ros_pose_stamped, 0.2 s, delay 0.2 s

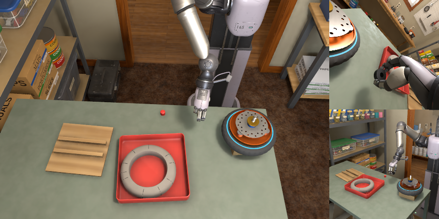R 536 -192 132, 0 0 -100, 98 -20 0, 27, tips 13 19 104, 19 59 105, 6 59 106, -8 36 47. Base. Camera 1128 -301 984, -58 -3 -81, -5 100 0
pose: {position: {x: 0.5356, y: -0.1921, z: 0.1325}, orientation: {x: 0.773, y: 0.634, z: -0.001, w: 0.001}}
gripper: {position: 0.0268}
thumb: {thumb_x: 0.0126, thumb_y: 0.0195, thumb_z: 0.1044}
index: {index_x: 0.0192, index_y: 0.0587, index_z: 0.1051}
middle: {middle_x: 0.0056, middle_y: 0.0590, middle_z: 0.1057}
ring: {ring_x: -0.0083, ring_y: 0.0361, ring_z: 0.0470}
base: {forward: 0.0000, left: 0.0000, turn_left: 0.000}

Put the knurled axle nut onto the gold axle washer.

pose: {position: {x: 0.5412, y: -0.1612, z: 0.1499}, orientation: {x: 0.837, y: 0.547, z: 0.000, w: -0.001}}
gripper: {position: 0.0122}
thumb: {thumb_x: 0.0144, thumb_y: 0.0389, thumb_z: 0.0992}
index: {index_x: 0.0182, index_y: 0.0502, index_z: 0.1032}
middle: {middle_x: 0.0053, middle_y: 0.0487, middle_z: 0.1024}
ring: {ring_x: -0.0083, ring_y: 0.0362, ring_z: 0.0469}
base: {forward: 0.0001, left: -0.0001, turn_left: 0.000}
